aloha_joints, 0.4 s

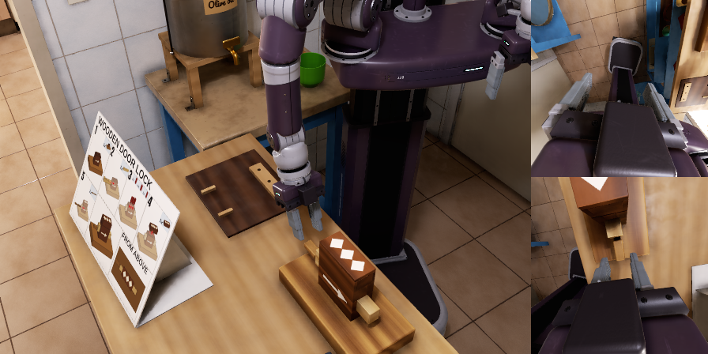R joints 40 43 34 107 124 22 172, 352 -345 136, 32 14 -94, 39 -92 -1, 38. L joints -22 -14 29 129 0 36 23, 267 103 375, 0 0 -100, 0 -100 0, 94. Torso joints 936. Base. Camera 1125 -513 1012, -73 8 -67, 15 99 -5
[-0.392, -0.243, 0.506, 2.253, -0.001, 0.627, 0.393, 1.00, 0.701, 0.743, 0.598, 1.861, 2.167, 0.382, 3.008, 0.40, 0.936, 0.000, 0.000, 0.000]

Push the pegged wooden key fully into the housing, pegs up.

[-0.392, -0.242, 0.506, 2.252, -0.001, 0.627, 0.392, 1.00, 0.780, 0.665, 0.431, 2.093, 2.066, 0.371, 3.032, 0.40, 0.936, 0.000, 0.000, 0.000]
